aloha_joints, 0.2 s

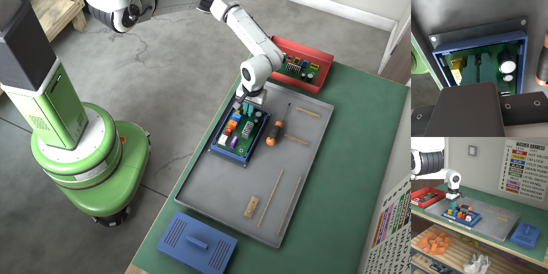R joints -64 67 102 104 -65 -84 -121, 727 42 46, 0 0 -100, 98 -21 0, 8. Torso joints 521. Base. Camera 770 -750 1187, -13 49 -86, 97 24 -1
[-1.115, 1.175, 1.785, 1.807, -1.138, -1.471, -2.118, 0.08, 0.521, 0.000, 0.000, 0.000]

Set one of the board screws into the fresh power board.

[-1.115, 1.171, 1.789, 1.802, -1.132, -1.467, -2.115, 0.00, 0.521, 0.000, 0.000, 0.000]
